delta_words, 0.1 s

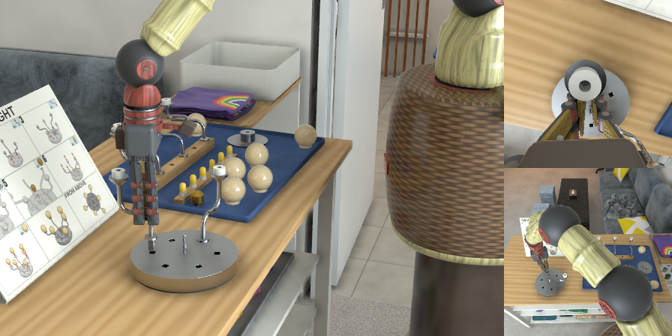R -189 631 1392, 0 100 0, 3 0 100, 8. Base. Camera 1602, 0 36 93, 100 0 0

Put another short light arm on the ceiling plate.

R up 1 away 2 close 8 B500500500
